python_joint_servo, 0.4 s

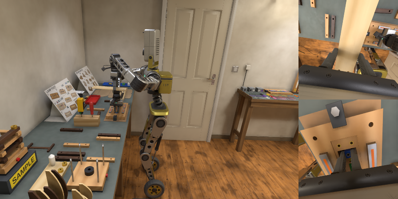R joints 79 6 -102 95 -103 78 6, 352 44 32, 0 0 -100, 100 -8 0, 15. L joints 114 64 -81 116 114 -113 49, 339 269 341, 0 1 -100, -15 -99 -1, 57. Torso joints 465. Base. Camera 227 1566 742, -10 -93 -35, -99 9 5
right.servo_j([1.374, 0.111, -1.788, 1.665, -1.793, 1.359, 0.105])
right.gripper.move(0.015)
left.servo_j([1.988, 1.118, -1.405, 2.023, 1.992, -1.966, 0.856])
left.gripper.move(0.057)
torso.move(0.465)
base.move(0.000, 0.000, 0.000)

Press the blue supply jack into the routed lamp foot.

right.servo_j([1.378, 0.118, -1.788, 1.681, -1.794, 1.359, 0.114])
right.gripper.move(0.025)
left.servo_j([1.992, 1.116, -1.403, 2.021, 1.996, -1.970, 0.858])
left.gripper.move(0.046)
torso.move(0.464)
